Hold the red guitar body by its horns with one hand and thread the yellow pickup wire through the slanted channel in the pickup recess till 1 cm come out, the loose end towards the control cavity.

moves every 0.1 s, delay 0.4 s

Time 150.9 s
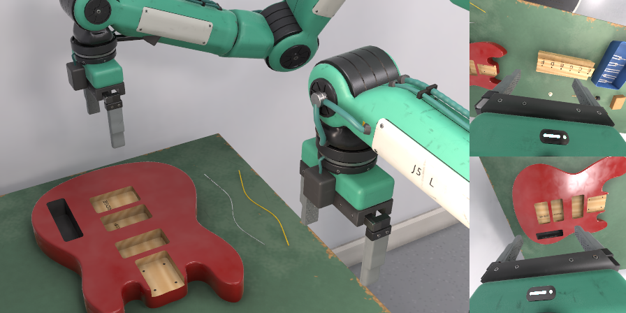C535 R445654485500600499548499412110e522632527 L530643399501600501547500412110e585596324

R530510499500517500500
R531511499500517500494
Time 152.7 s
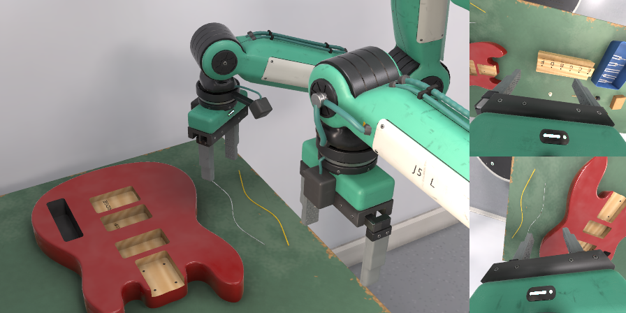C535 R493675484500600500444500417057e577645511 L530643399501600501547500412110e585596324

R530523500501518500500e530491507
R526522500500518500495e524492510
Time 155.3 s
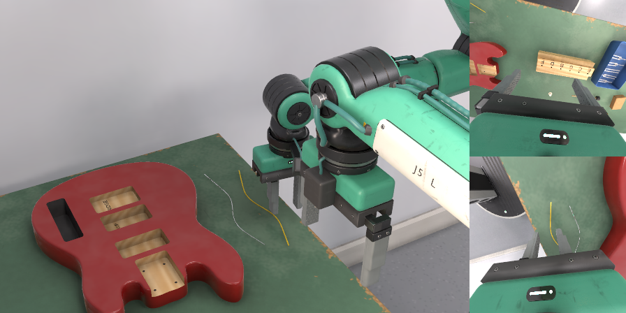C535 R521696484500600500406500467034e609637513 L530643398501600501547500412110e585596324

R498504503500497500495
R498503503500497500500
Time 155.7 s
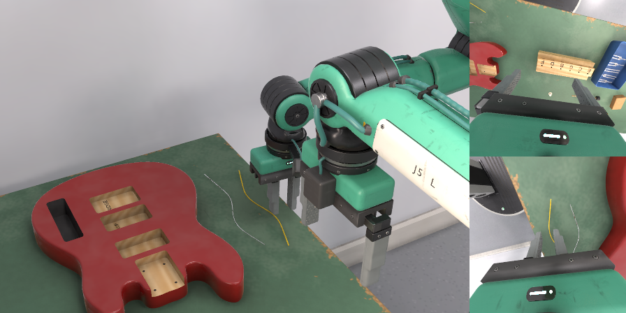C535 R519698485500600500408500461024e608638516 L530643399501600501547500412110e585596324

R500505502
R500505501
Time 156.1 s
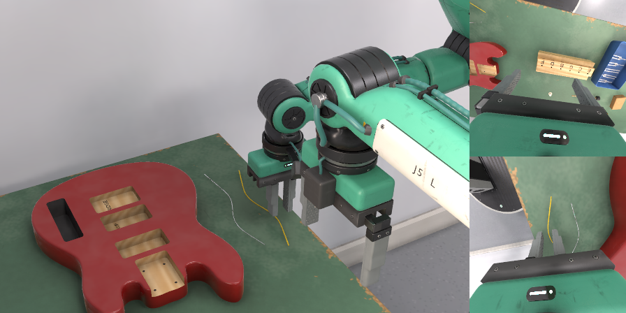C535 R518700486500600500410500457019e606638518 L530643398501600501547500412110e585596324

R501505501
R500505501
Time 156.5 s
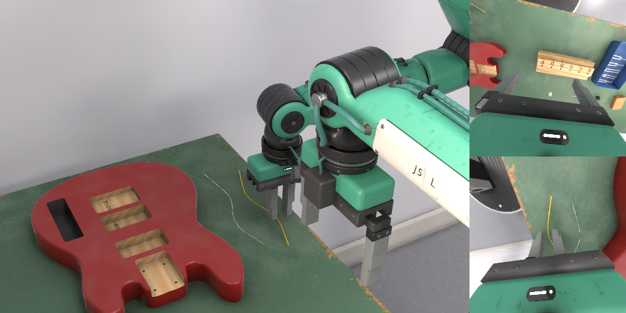C535 R518702486500600500410500457019e606638518 L530643399501600501547500412110e585596324

R501505500
R501505500
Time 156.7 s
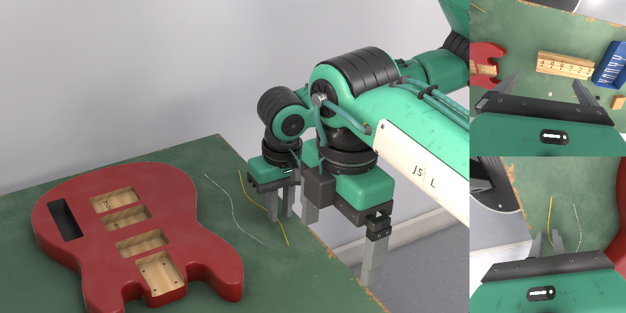C535 R518703486500600500410500457019e606638518 L530643398501600501547500412110e585596324

R501505501
R500505501
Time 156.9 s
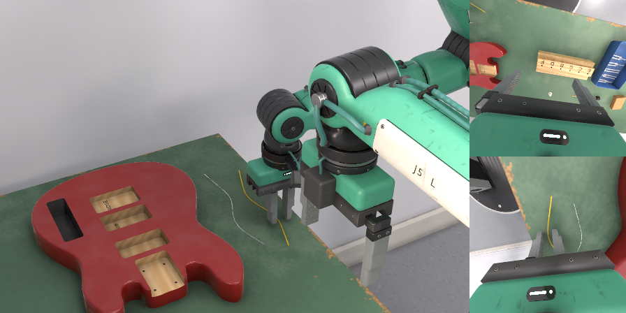C535 R518705486500600500410500457019e605638518 L530643399501600501547500412110e585596324

R501499501
hold
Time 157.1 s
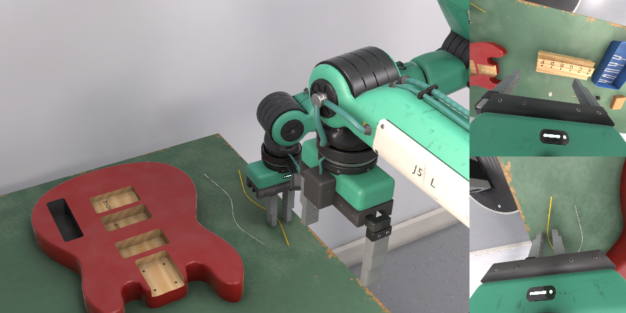C535 R518706486500600500410500457019e605638518 L530643399501600501547500412110e585596324

R500500500
hold
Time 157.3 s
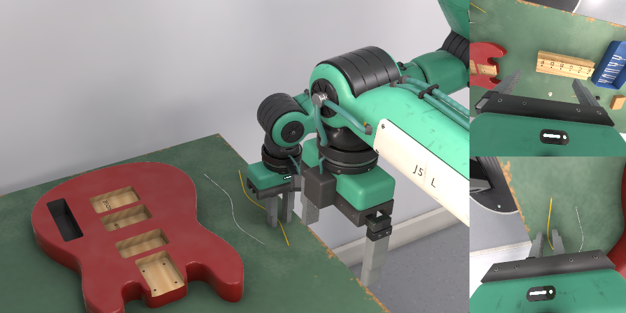C535 R518706486500600500410500457019e605638518 L531643398501600501547500412110e585595324

hold
hold
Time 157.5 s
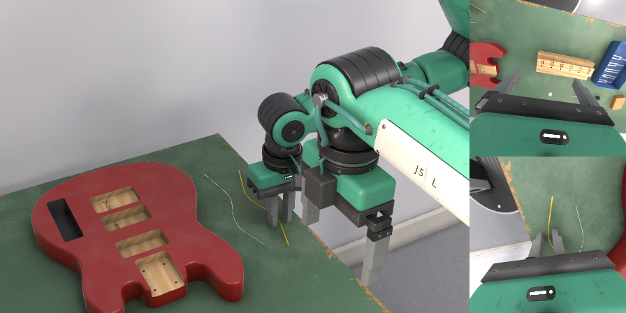C535 R518706486500600500410500457019e605638518 L531643398501600501547500412110e585596324

R500499500500500500481
hold
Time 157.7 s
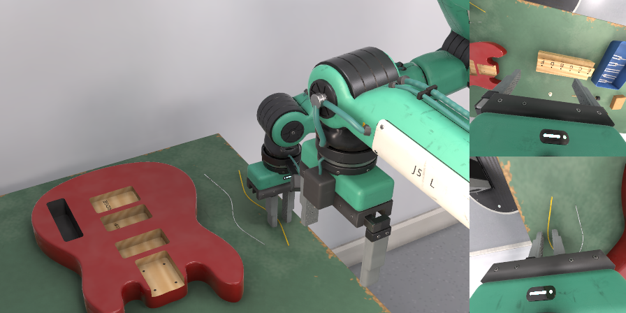C535 R518706486500600500410500457019e605638517 L530643398501600501547500412110e585596324

hold
hold
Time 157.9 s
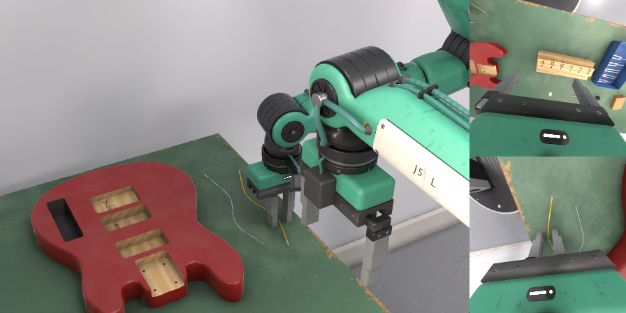C535 R518706486500600500409500457019e605638517 L530643399501600501547500412110e585596324

hold
hold
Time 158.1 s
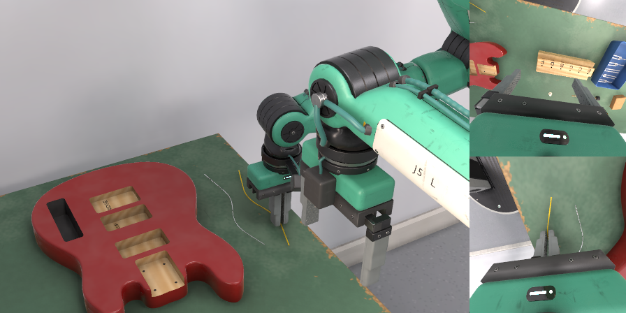C535 R518706486500600500409500457001e605638517 L530643399501600501547500412110e585596324

hold
R501490501501503500500 L497502505500503502500
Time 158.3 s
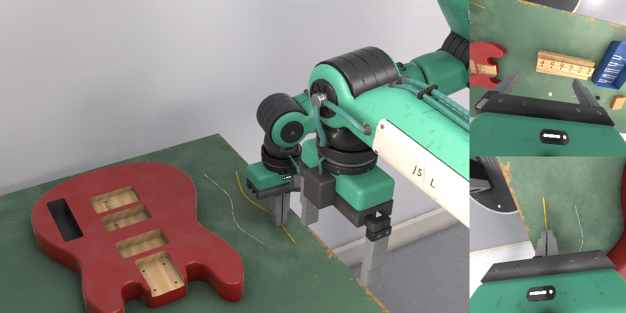C535 R518706486500600500409500457001e605638517 L530643398501600501547500412110e585596324

R500478501501506500500 L493505510499506503496
R499466501502511501500 L489509515499510505500
R496460502504515501500e500501484 L485512520499514507497
R490466501504516500500e488505489 L483513522499515509500
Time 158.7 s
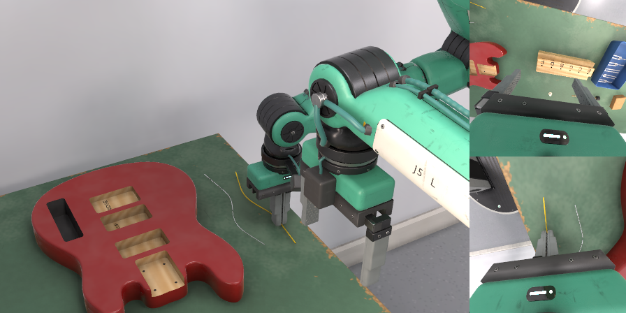C535 R518706486500600500409500457001e605638517 L530643399501600501547500412110e585596324

R483477500504517500500e477509493 L481513523499516509496
R477488501505518499500e471510487 L481514524499516509500
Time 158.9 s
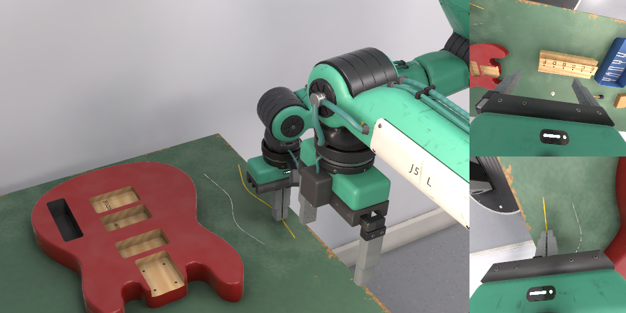C535 R518702486500600501408500461001e606638516 L529645400499600500543501410106e583596325

R474495501505518499500e469510479 L481514524499516509497
R472497500505518499500e468508476 L482514523499516509500
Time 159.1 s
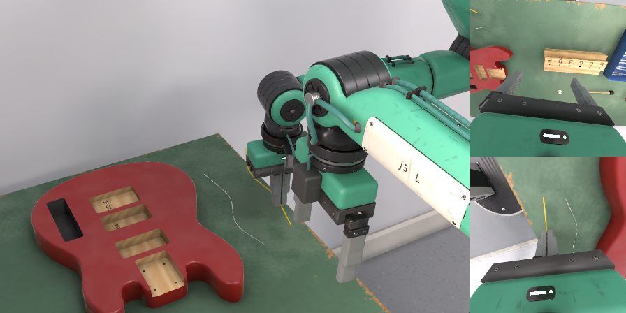C535 R517693487499600504404500472001e607638512 L526647404494600500534502406103e580597327

R471498500504518499500 L483513522499516509497
R471498500504517499500 L484513521499516508500
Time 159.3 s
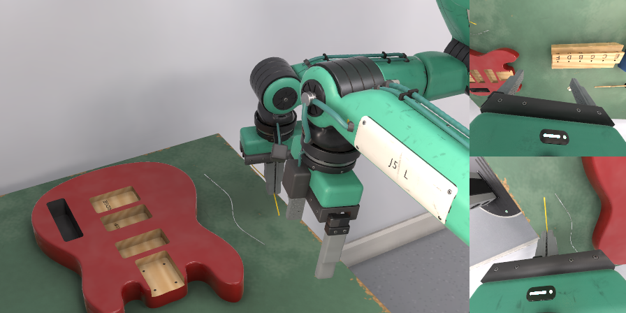C535 R514688486500600506401501484001e603640511 L522650409487599500522503403099e577598330

R472499500505517499500 L485514521499516508497
R473499500505518499500 L485515521500515509500
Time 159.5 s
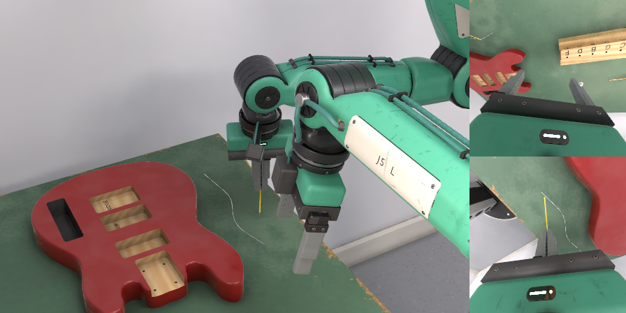C535 R508687487502599510400502498001e596642506 L517654414481598502510504401096e575599333

R475499500504518500500e468501483 L484517522500515509497
R477499499504517500500e468501491 L482523526501516508500e491505514
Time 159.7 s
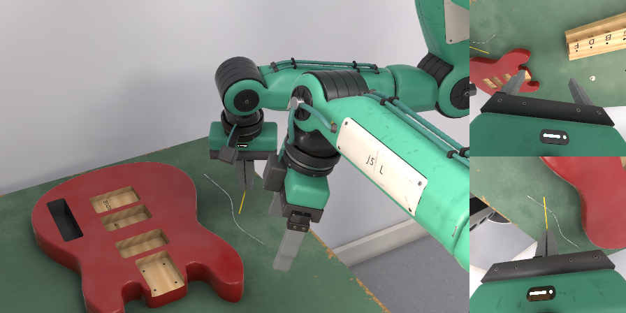C535 R501686486505599512401503512001e589643501 L513657419475597504498503400093e572600336

R476499500505517499500e467499491 L480528529503516508497e491507517
R472500500504518498500e462497487 L481530529504516508500
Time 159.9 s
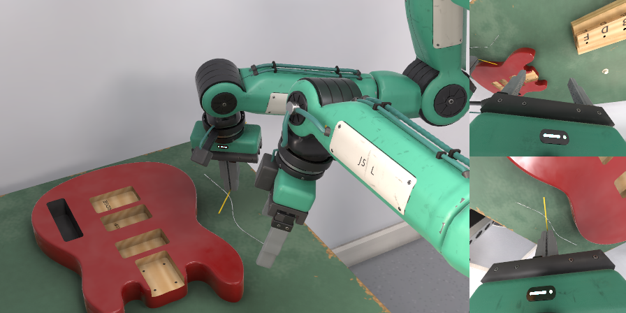C535 R495686486508599515403504524001e582644496 L510660423470595506485502401090e570601339

R468502499503518498500 L483531527504516508497
R468503499503517498500 L484530524504515507500
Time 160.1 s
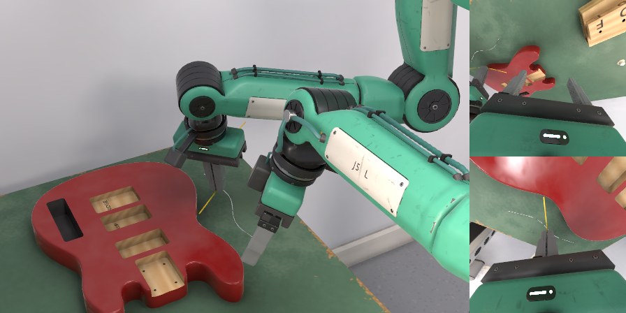C535 R489686486511598517407504538001e575644492 L506664428464593510474500403087e569602341

R471503498503517497500 L486527521504514506500
R475503499503517497500 L490521516503511505500
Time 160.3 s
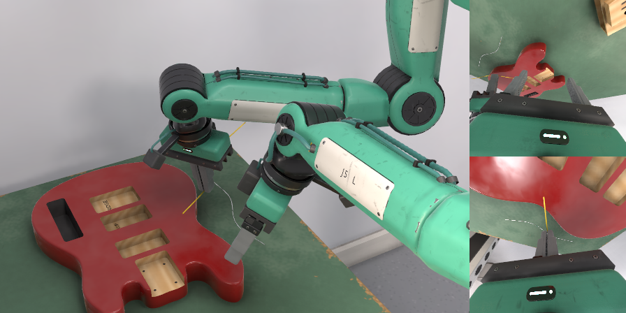C535 R484686486514597519413503549001e568644491 L501670434461591516463500407084e566604345

R478502499503515498500 L494513511502507504500
R484501499502511499500 L498506505
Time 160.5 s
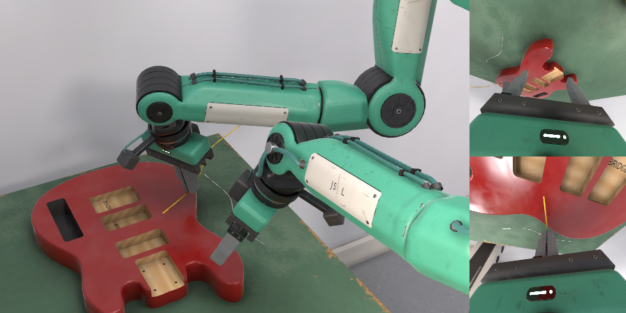C535 R477687486519596519421503561001e559643487 L497677440458588523452500412081e565606349

R490500499501508499500
R496500499 L502499500
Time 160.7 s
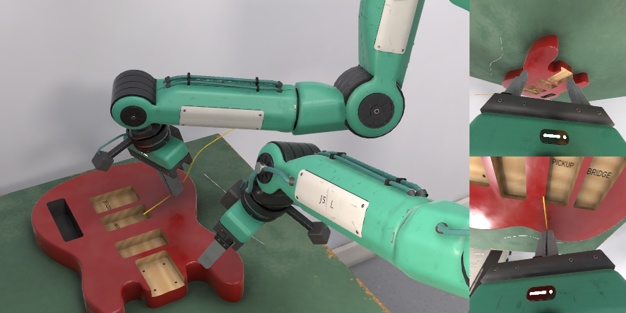C535 R470688486524595518430504571001e551641484 L494683445457585530443500418081e564608353

hold
R501499500500500501500
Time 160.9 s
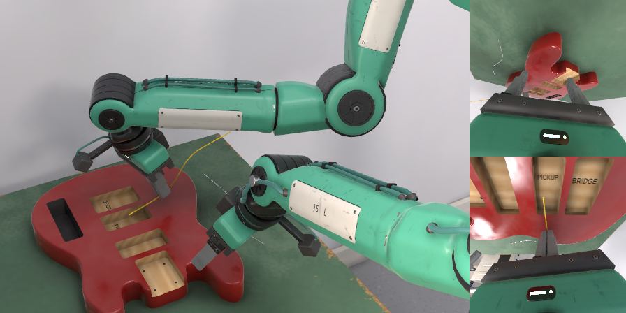C535 R465689485528594517439504579001e544639482 L492687448456583534438500422081e564609356

hold
hold
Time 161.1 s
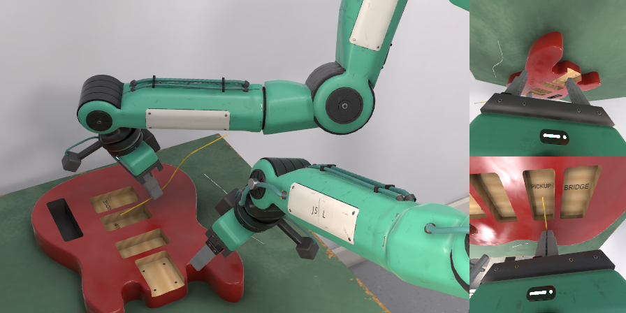C535 R463689485530594516444504583001e540638481 L492687448456583535437500422081e564609356

hold
hold
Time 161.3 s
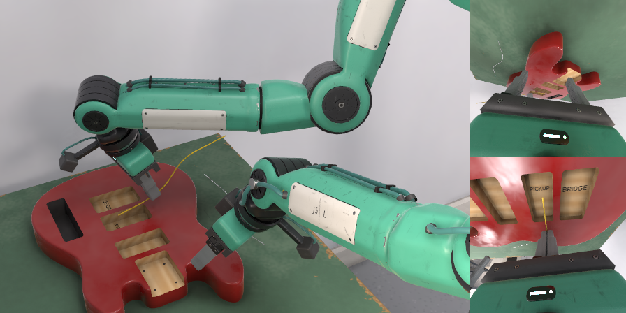C535 R462689485530594516445504583001e539637481 L492687448456583535438500422081e564609356

L502498500
hold
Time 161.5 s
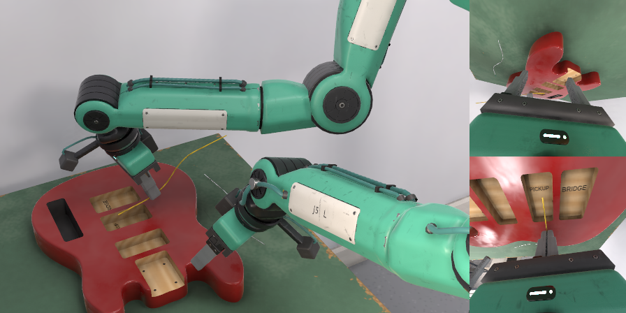C535 R462689485530594516445503583001e539637481 L492687448456583535438500422081e564609356

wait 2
R500500498 L502501500500503500500
R499501496 L503502500500507500500
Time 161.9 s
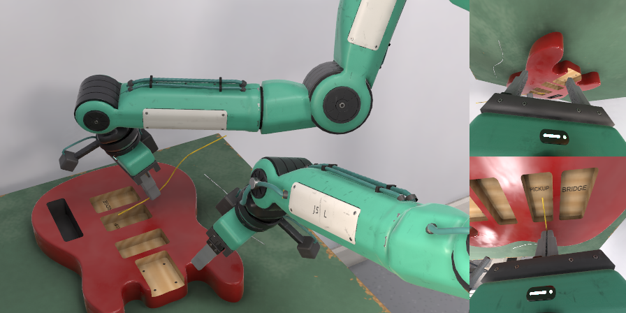C535 R462689485530594516445503583001e540637481 L492687448456583535438500422081e564609356

R497500496501501499500 L504503501499511499500
R497500496 L504504501498513499500e482480500
R497501496 L505505501498515498500e480477502
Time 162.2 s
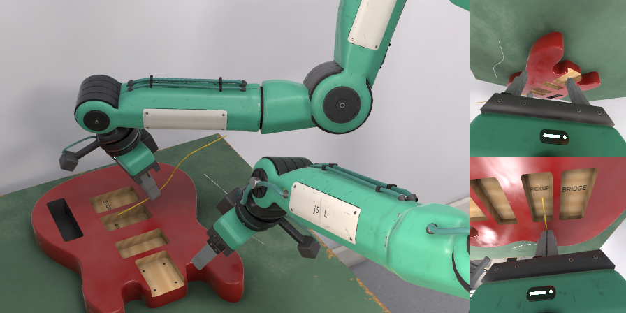C535 R462689485530594516445503583001e540637481 L492687448456583535438500422081e564609356

R498501497501500500500 L505505501498516498497e481478504
R497500497 L506504502498517499500
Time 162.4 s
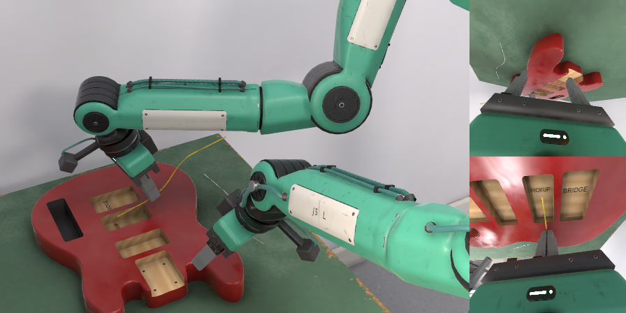C535 R462690484530594516445503583001e539637481 L493688448458583537434500425081e563608355

R497500496 L506505501498517499500
R497500496500501500500 L505505501498514498500
